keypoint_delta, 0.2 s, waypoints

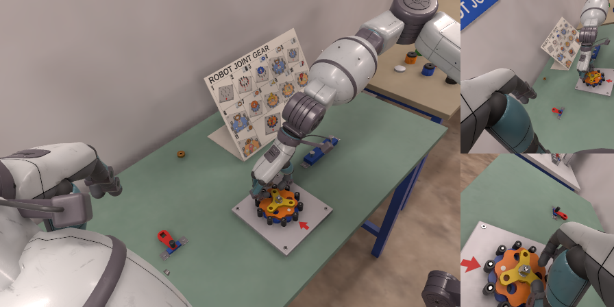R 51 766 613, 6 100 5, -90 8 -44, 14, tips 24 34 134, 26 83 135, 8 54 93. L -195 341 229, 0 100 0, 8 0 -100, 119, tips 21 14 152, 30 -130 154, 6 -130 154. Base. Camera 820, -7 70 71, 100 9 0

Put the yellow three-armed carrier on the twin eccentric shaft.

R505502508500501490488499494t500498499i500501500m500500500 L499500500t500500500 B500500500
